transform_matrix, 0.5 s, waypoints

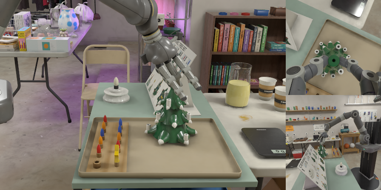R 690 -249 207, 45 -2 -89, 4 -100 4, 19, tips 0 -22 175, 30 113 166, 0 20 177, -30 113 166. Base. Camera 193 -1164 555, 36 86 -36, 93 -38 2
matrix: 0.893 0.036 0.449 0.690 0.049 -0.999 -0.018 -0.249 0.447 0.038 -0.894 0.207; gripper: 0.019; thumb: 0.000 -0.022 0.175; index: 0.030 0.113 0.166; middle: 0.000 0.020 0.177; ring: -0.030 0.113 0.166
base: 0.000 0.000 0.000

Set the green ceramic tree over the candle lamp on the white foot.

matrix: 0.891 0.036 0.452 0.656 0.050 -0.999 -0.019 -0.204 0.450 0.040 -0.892 0.254; gripper: 0.004; thumb: 0.000 -0.011 0.171; index: 0.030 0.099 0.174; middle: 0.000 0.003 0.171; ring: -0.030 0.099 0.174
